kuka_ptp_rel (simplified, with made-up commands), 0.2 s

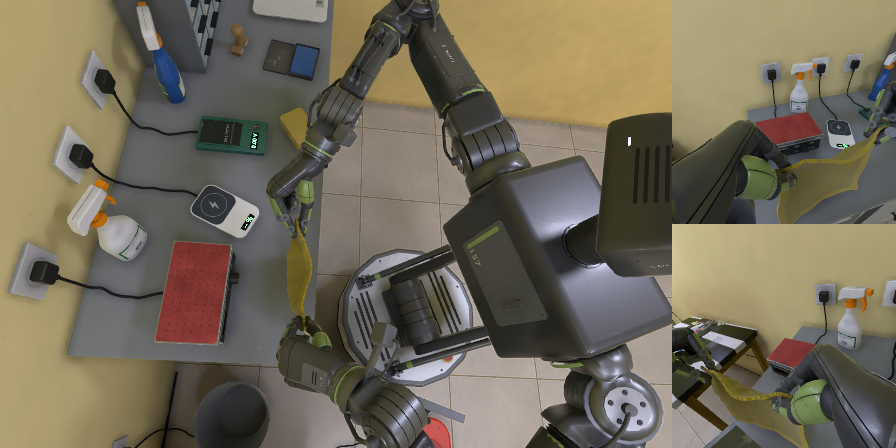R joints -22 93 28 135 87 -34 74, 402 -191 217, 7 76 -65, 100 -9 0, 0, tips 14 38 125, 17 52 126, 6 45 63, -10 43 56, -22 42 51. L joints 70 32 -55 118 65 -72 71, 438 -31 214, -14 -56 -82, -95 32 -5, 0, tips 16 -39 126, 17 -53 126, 6 -45 63, -10 -43 56, -22 -42 51. Torso joints 344. Camera 471 17 861, -21 -29 -93, -94 31 11

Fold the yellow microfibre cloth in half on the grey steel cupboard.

R: PTP_REL {A1 11.87, A2 2.53, A3 -12.09, A4 -0.09, A5 1.70, A6 2.08, A7 0.03}
L: PTP_REL {A1 0.63, A2 -0.16, A3 0.27, A4 -0.16, A5 0.55, A6 -0.45, A7 0.10}
SET_torso({t1 -4.8})
